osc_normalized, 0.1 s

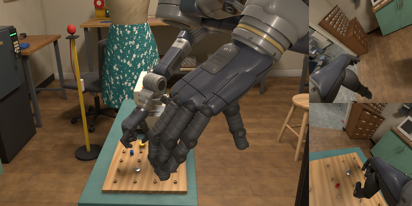R 501 -153 90, -8 11 -99, 84 54 -1, 24, tips 17 20 106, 16 74 108, 7 44 75, -10 40 66, -22 39 59. L 379 470 451, 0 0 -100, -96 -29 0, 96, tips 15 12 123, 21 -106 124, 4 -106 125, -13 -107 122, -28 -104 102. Base. Camera 437 805 661, 0 -92 -39, -100 2 -4

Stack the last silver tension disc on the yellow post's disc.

[0.005, 0.073, -0.087, 0.001, 0.007, 0.005, 0.49, 0.000, 0.000, 0.000, 0.000, 0.000, 0.000, 0.000, 0.000, 0.000, 0.000, 0.000, 0.000, 0.000, 0.000, 0.000, 0.000, 0.002, -0.001, 0.000, 0.000, 0.000, -1.00, 0.000, 0.000, 0.000, 0.000, 0.000, 0.000, 0.000, 0.000, 0.000, 0.000, 0.000, 0.000, 0.000, 0.000, 0.000, 0.000, 0.000, 0.000]
